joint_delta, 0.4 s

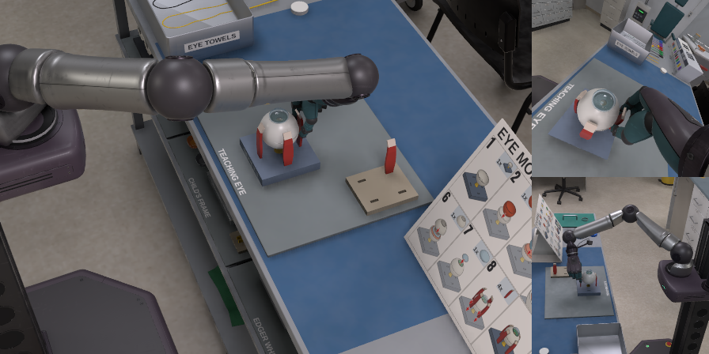R joints 47 73 57 64 -21 79 -89, 565 -102 78, -20 -1 -98, 3 100 -2, 8, tips 15 29 124, 16 60 126, 7 45 63, -10 42 56, -22 42 51. Torso joints 734. Base. Camera 33 -1201 1295, 26 61 -75, 92 -39 -1

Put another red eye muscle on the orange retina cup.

R508504501512498484491492t501515496i502485495m500500500r500500500l501499500
